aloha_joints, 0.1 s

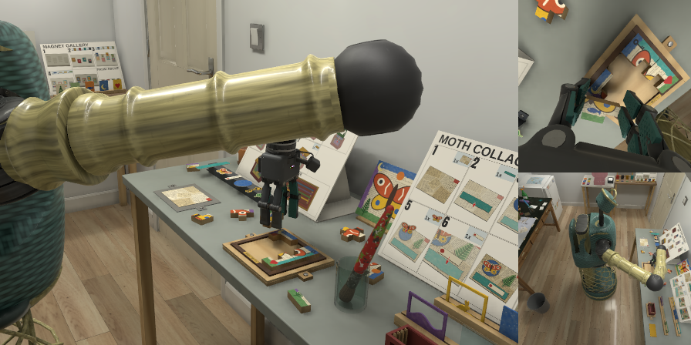R joints 110 49 63 122 95 73 -41, 619 -169 878, 0 1 -100, -94 -35 -1, 58. Torso joints 585. Camera -67 -1032 1355, 56 76 -33, 81 -59 1
[1.917, 0.847, 1.107, 2.128, 1.662, 1.277, -0.718, 0.52, 0.585]

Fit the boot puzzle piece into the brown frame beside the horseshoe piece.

[1.923, 0.894, 1.100, 2.165, 1.654, 1.288, -1.031, 0.47, 0.584]
